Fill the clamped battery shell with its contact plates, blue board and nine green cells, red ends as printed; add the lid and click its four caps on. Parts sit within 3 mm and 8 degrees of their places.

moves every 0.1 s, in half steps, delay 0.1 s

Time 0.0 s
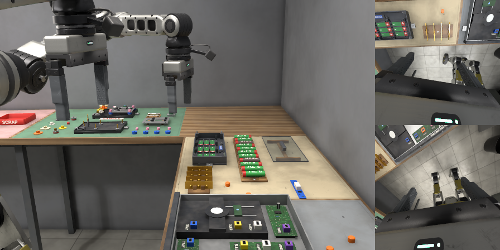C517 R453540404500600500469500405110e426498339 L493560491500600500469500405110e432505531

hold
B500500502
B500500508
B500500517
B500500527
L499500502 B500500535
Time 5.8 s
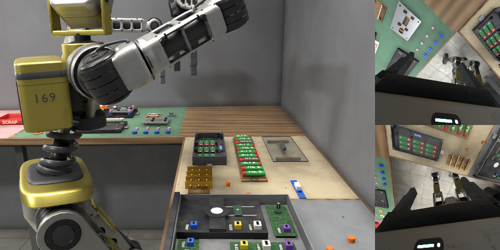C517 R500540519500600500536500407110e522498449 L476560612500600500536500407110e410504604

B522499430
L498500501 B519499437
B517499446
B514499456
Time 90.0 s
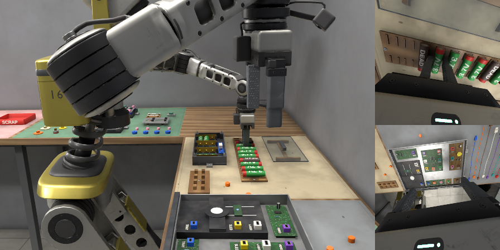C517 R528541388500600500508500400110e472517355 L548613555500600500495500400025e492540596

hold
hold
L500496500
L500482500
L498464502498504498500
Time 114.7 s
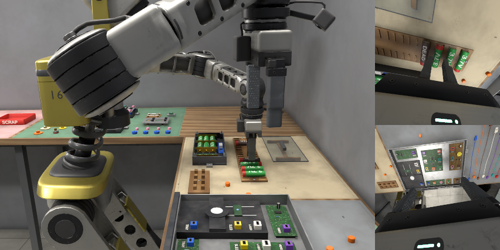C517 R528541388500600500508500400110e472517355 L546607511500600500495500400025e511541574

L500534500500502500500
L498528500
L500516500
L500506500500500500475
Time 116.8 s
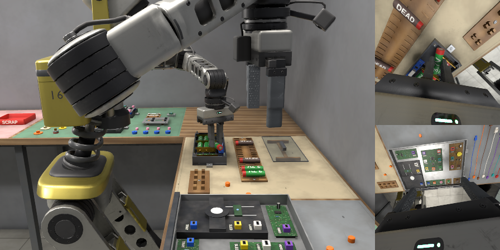C517 R528540388500600500508500400110e472517355 L516602531500600499405500469017e489534599

L447512532502560502500
L468518520500538502500
L487524509
L500516502500502500500
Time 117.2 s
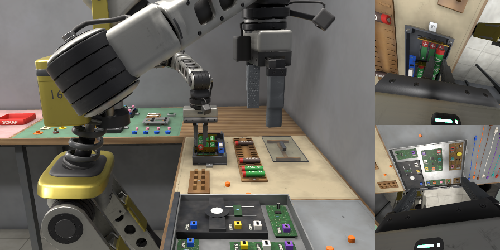C517 R528541388500600500508500400110e472517355 L506605536500600500400500505017e482535603

L500506500
hold
L500500500
hold
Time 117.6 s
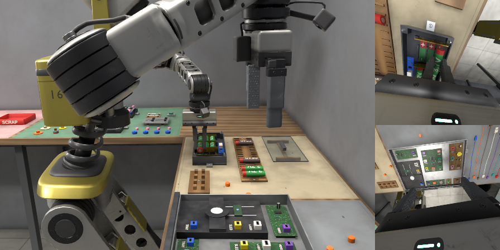C517 R528541388500600500508500400110e472517355 L506606536500600500400500505017e482535603

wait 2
L500508500
L498516498
L498520498
L500518500500500498500
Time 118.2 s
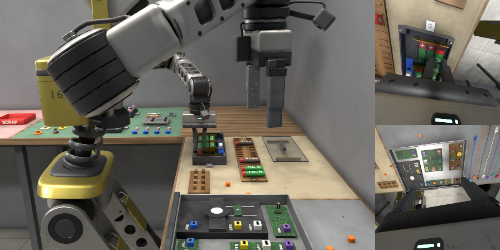C517 R528541388500600500508500400110e472517355 L506609536500600500400500505017e483536602

L500516500
L500514500
L500508500
hold
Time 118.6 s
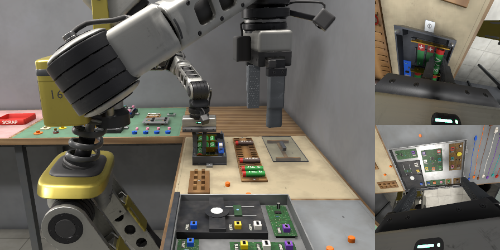C517 R528541388500600500508500400110e472517355 L506612536500600500400500505017e483538602

hold
L500502500500500500510
L500502500500500500503
L496496502
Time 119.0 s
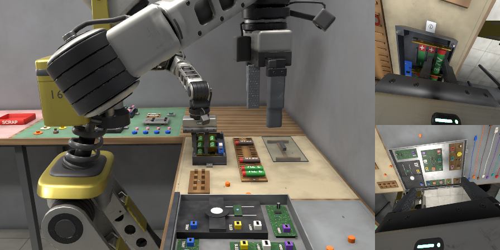C517 R528541388500600500508500400110e472517355 L507612536501600500400501505025e483538602

L498484500
L506466494500494500500
L517450485500480500500
L534454470500460500505
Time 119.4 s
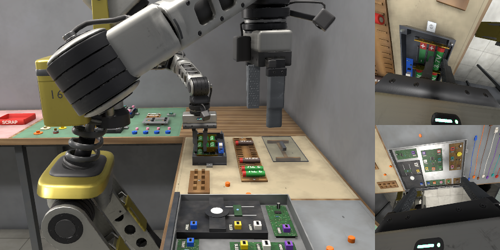C517 R528541388500600500508500400110e472517355 L508605535501600500400501499020e484536602

L554474454500438500500
L568492443500424500500e572502447
L571500439500420500500e573502437
L571500439500418500500
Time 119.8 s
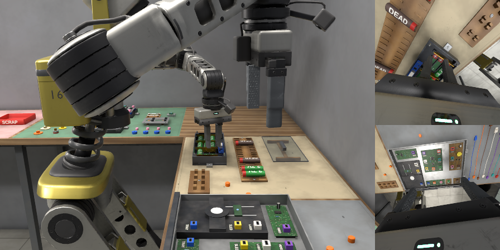C517 R528541388500600500508500400110e472517355 L519602526500600500410500457025e494536595

L571500439500418500500
L569500439500418500500
L569500439500418498500
L566502443500422498500
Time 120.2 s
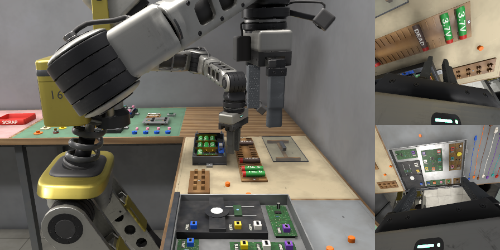C517 R528541388500600500508500400110e472517355 L536602511499600501457500410025e509538577

L560506448500430498500
L545514463498448498500
L523522482498472498500e510508477
L506522494
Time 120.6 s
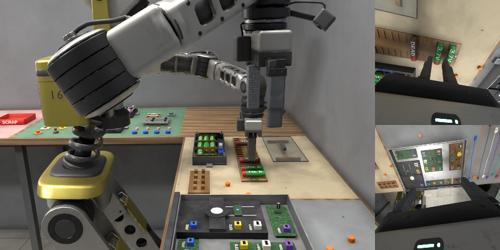C517 R528541388500600500508500400110e472517355 L545604503500600500493500400025e514541568

hold
hold
L502500502500500500500
hold
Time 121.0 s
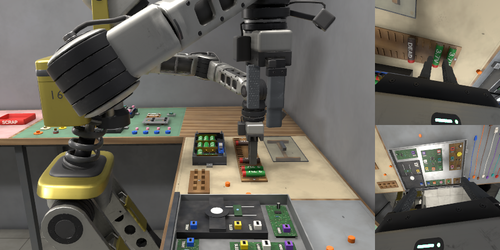C517 R528541388500600500508500400110e472518355 L545606503500600500495500400025e514541567

L500500500
hold
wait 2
L500514500500502500500
L500528500
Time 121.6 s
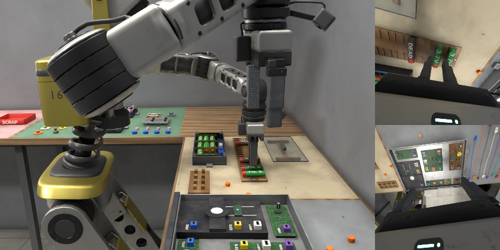C517 R528541388500600500508500400110e472518355 L545607503500600500495500400025e514542567

L498534500
L498528500
L500516500
L500506500500500500475
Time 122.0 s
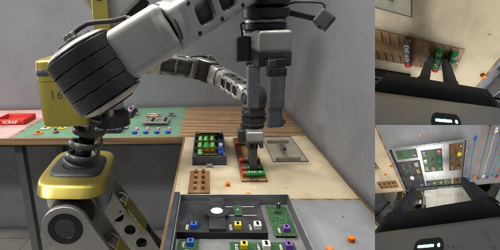C517 R528541388500600500508500400110e472518355 L545612503500600500494500400025e514545566

hold
L500500500
hold
L500498500
L500482500
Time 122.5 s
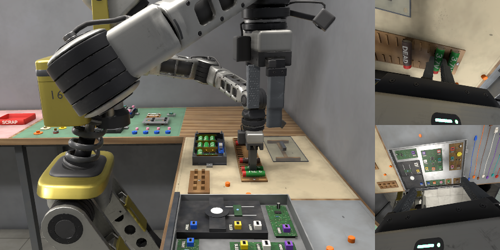C517 R528541388500600500508500400110e472518355 L545613503500600500494500400017e514545566

L498464502500496500500
L487450515500480500500
L472448530500460500500
L457464545500440500500e476482550
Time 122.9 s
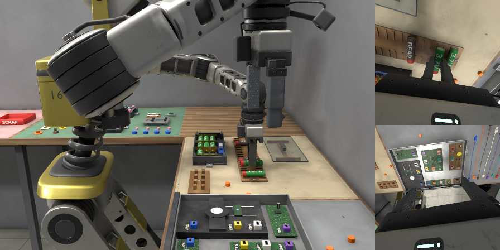C517 R528541388500600500508500400110e472518355 L543605505500600500504500400017e512541571

L448486554500428500500e465488562
L445498558500422500500
L444500558500422502500
L444500556502422502500
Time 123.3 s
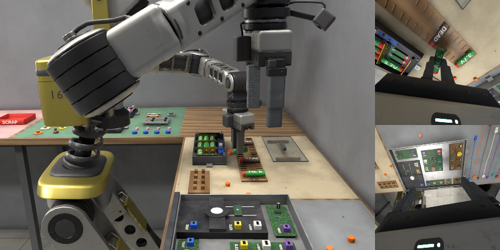C517 R528541388500600500508500400110e472517355 L532602516501600500554500416017e504540584

L444500556502420500500
L444500558500420500500
L444500558500422500500
L450506552500428502500
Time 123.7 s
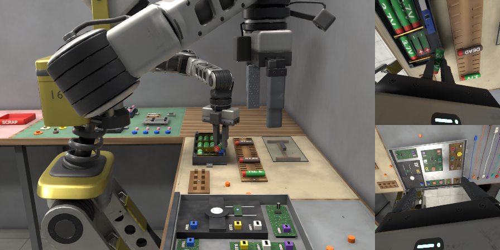C517 R528541388500600500508500400110e472517355 L522602527500600500588500452017e494541593

L459512543500440500500e447494536
L474520526500464500500
L489522509502486500500
L498516502502496502500
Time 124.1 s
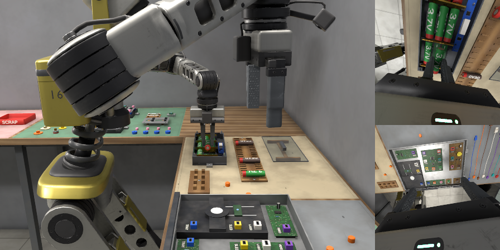C517 R528541388500600500507500400110e472517355 L513605536500600500600500494017e483541601

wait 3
L500500500
hold
hold
L500510500
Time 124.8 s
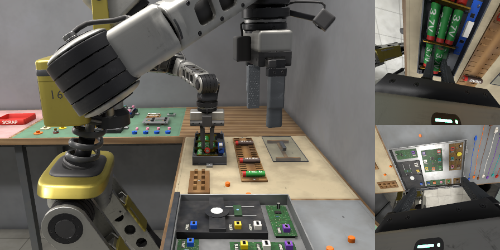C517 R528541388500600500508500400110e472517355 L513606536500600500600500495017e484541601

L498518500
L498522500498500500500
L500518498
L500512500
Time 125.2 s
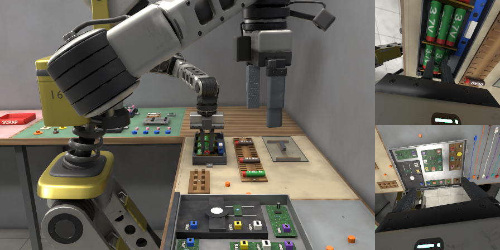C517 R528541388500600500508500400110e472517355 L512610536500600500600500495017e483543601

hold
hold
L498502500500500500510
L498502500500500500503
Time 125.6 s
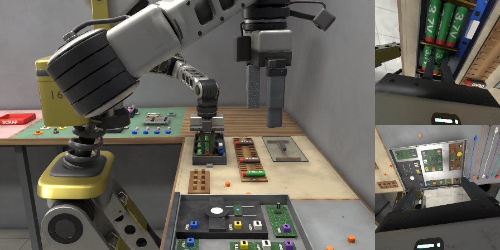C517 R528541388500600500508500400110e472517355 L513611536500600500600500495017e483543601

L492502499
L494492500
L500478498500502500500
L511462487500516500500
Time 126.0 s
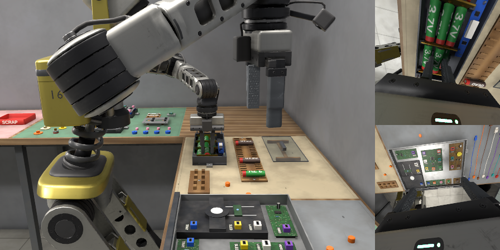C517 R528541388500600500508500400110e472517355 L513610536500600500600500495020e483543601

L524454470500532500505
L540468449500554500500
L551488434500572500500
L556498426500580500500e577498432
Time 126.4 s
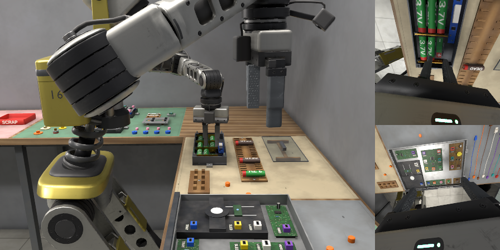C517 R528541388500600500507500400110e472517355 L517602530500600500596500472025e490541597

L558498424500580500500e572496429
L558500424500580500500e564496427
L558500424500580500500e558496422
L558500426500580500500e550496424
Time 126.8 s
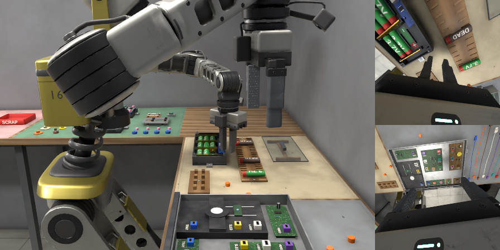C517 R528541388500600500508500400110e472517355 L529602514499600500564500423025e506541582

L556500428498580500500e542496425
L551504432498574500500
L545510441498564498500
L527518466500540498500
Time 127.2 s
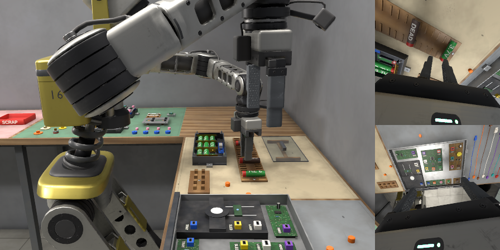C517 R528540388500600500508500400110e472517355 L542603497499600500507500400025e516540562

L511524487500516498500
L502518498
hold
hold
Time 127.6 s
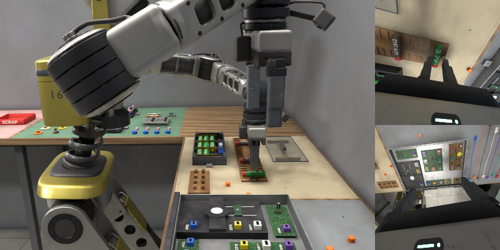C517 R528541388500600500508500400110e472517355 L545606494500600500494500400025e517542560

hold
hold
L500514502
L500530502
L500534502
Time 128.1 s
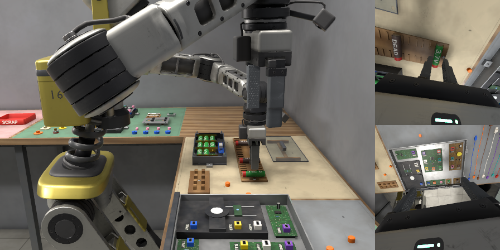C517 R528541388500600500508500400110e472517355 L545608494500600500495500400025e516544560

L500528500500502502500
L500516500
L500506500500500500475
hold
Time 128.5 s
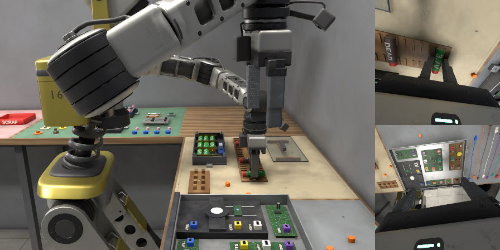C517 R528541388500600500508500400110e472517355 L545613494499600500494500400025e516546559

hold
hold
L500498500
L500482500
L498464504500498500500
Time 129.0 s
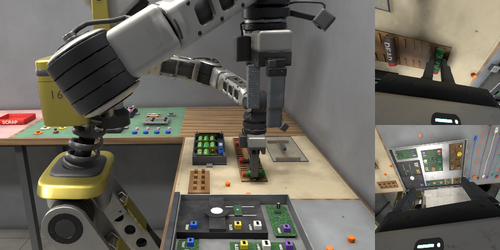C517 R528541388500600500508500400110e472517355 L545613494500600500494500400017e516546559

L489450519500480500500
L477448536500460500500e489472545
L466464556500440500500e477482562
L457486567500428500500e467496572
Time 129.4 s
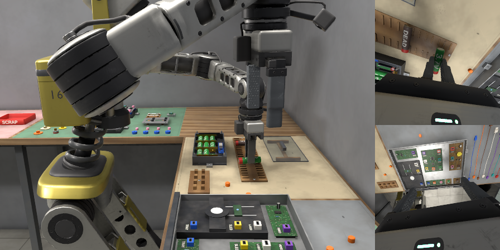C517 R528541388500600500508500400110e472517355 L541603499500600500514500401017e515541564

L453500571500422500500e460500573
L454500573500420500500
L454500573500420502500
L454498573500422502500
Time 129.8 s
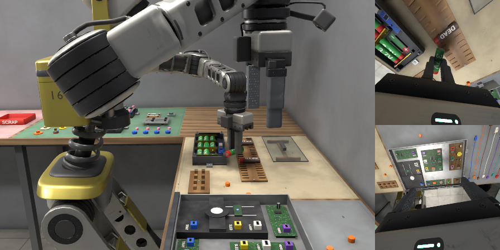C517 R528541388500600500508500400110e472518355 L531602517500600499571499430017e504541584

L452500573502422502500
L455500571502422500500
L459506563500428500500
L466512554500440500500e445494542
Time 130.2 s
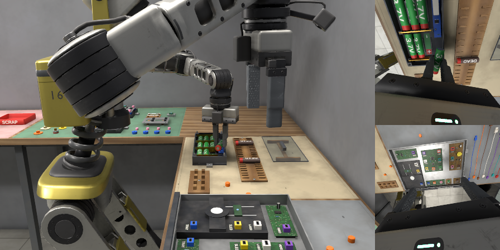C517 R528541388500600500508500400110e472518355 L521602531500600500598500478017e490541597

L479520535500464500500
L491522513500486500500
L496516502
L500506500
